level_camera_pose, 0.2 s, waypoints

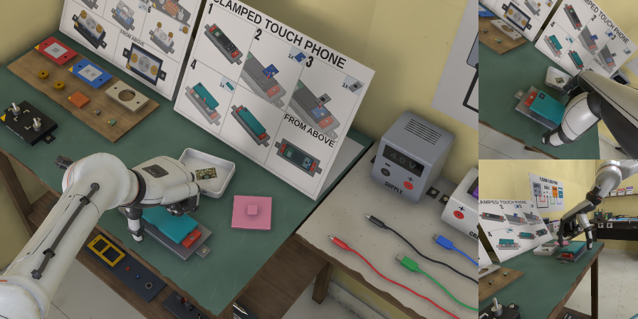R -154 1009 664, 0 100 0, 64 0 77, 75, tips 21 0 177, 21 132 178, 9 62 106, -14 57 94, -30 56 84. Camera 1050, 0 78 62, 100 0 0
R462752416500600500564500577075t500500500i500500500m500500500r500500500l500500500

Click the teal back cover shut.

R460744415499600500564500577074t500501500i500501500l501499499
